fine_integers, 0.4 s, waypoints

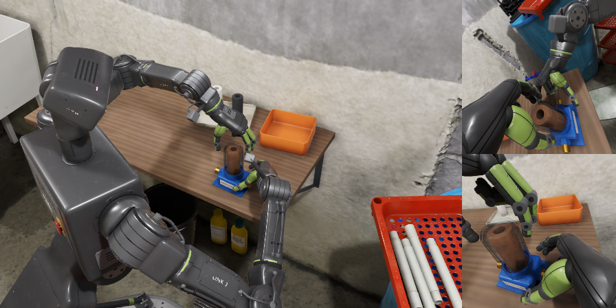R 466 -8 45, -26 67 -69, 93 37 1, 81, tips 15 -2 125, 24 94 126, 6 94 125, -10 40 66, -21 39 60. L 450 33 138, 0 0 -100, -67 74 0, 69, tips 15 -4 125, 24 -89 126, 6 -88 125, -10 -40 67, -21 -39 59. Base. Camera -158 -826 1063, 43 61 -67, 81 -58 -1
46611,-840,4525,-13531,-19992,-5858,8146,1537,-210,12548,2386,9440,12574,594,9432,12528,-997,4005,6621,-2134,3915,5954,45032,3331,13834,11337,-29272,-56,6948,1534,-409,12454,2379,-8930,12551,593,-8784,12530,-979,-4025,6661,-2127,-3915,5947,0,0,0

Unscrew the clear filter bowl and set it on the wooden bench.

45904,889,2873,-13541,-19991,-5885,8123,1537,-810,12448,2365,8933,12571,591,8641,12528,-1041,4027,6596,-2111,3890,5927,45005,3365,12886,10177,-29686,-63,5672,1535,-1037,12453,2377,-8200,12550,591,-7995,12532,-983,-4039,6670,-2104,-3891,5925,14,-10,-5
